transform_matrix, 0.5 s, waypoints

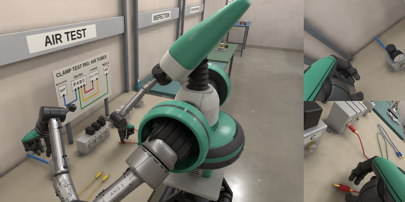R 443 -225 33, 0 0 -100, 13 -99 0, 24, tips 15 27 124, 24 66 125, 6 66 125, -10 41 66, -21 39 60. L 501 242 254, 0 0 -100, -100 0 0, 24, tips 15 -27 124, 24 -66 125, 6 -66 125, -10 -41 66, -21 -39 60. Base. Camera -136 691 798, 37 -82 -44, -91 -41 1
right matrix: 0.991 0.134 0.003 0.443 0.134 -0.991 -0.001 -0.225 0.003 0.001 -1.000 0.033; gripper: 0.024; thumb: 0.015 0.027 0.124; index: 0.024 0.066 0.125; middle: 0.006 0.066 0.125; ring: -0.010 0.041 0.066; little: -0.021 0.039 0.060
left matrix: 0.000 -1.000 0.000 0.501 -1.000 0.000 0.000 0.242 0.000 0.000 -1.000 0.254; gripper: 0.024; thumb: 0.015 -0.027 0.124; index: 0.024 -0.066 0.125; middle: 0.006 -0.066 0.125; ring: -0.010 -0.041 0.066; little: -0.021 -0.039 0.060
base: 0.000 0.000 0.000

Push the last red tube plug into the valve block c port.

right matrix: 0.992 0.126 0.002 0.443 0.126 -0.992 -0.001 -0.225 0.002 0.001 -1.000 0.013; thumb: 0.015 0.026 0.124; index: 0.024 0.067 0.125; ring: -0.010 0.041 0.065
left matrix: 0.001 -1.000 0.000 0.501 -1.000 -0.001 0.000 0.242 0.000 0.000 -1.000 0.254; thumb: 0.015 -0.026 0.125; index: 0.024 -0.067 0.125
